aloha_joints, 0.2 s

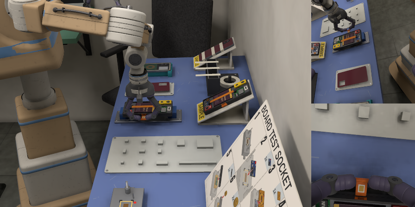R joints 89 48 -117 116 -66 -14 -3, 308 -321 35, 0 -3 -100, -93 36 -1, 14, tips 0 -17 130, 0 14 130. L joints 73 39 -47 126 -76 18 144, 297 66 301, -10 -74 -67, -83 43 -35, 126, tips 0 75 146, 0 -74 147. Torso joints 584. Base. Camera -22 -1456 800, 27 81 -51, 93 -35 -6
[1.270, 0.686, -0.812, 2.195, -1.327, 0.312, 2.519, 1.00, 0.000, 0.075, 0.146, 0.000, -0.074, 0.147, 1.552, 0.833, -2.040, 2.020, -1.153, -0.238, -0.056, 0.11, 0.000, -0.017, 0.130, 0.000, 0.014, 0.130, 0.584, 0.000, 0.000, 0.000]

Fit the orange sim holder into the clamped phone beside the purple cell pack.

[1.270, 0.686, -0.813, 2.195, -1.327, 0.312, 2.518, 1.00, 0.000, 0.075, 0.146, 0.000, -0.074, 0.147, 1.550, 0.829, -2.039, 2.020, -1.153, -0.239, -0.052, 0.00, 0.000, -0.011, 0.127, 0.000, 0.006, 0.127, 0.584, 0.000, 0.000, 0.000]
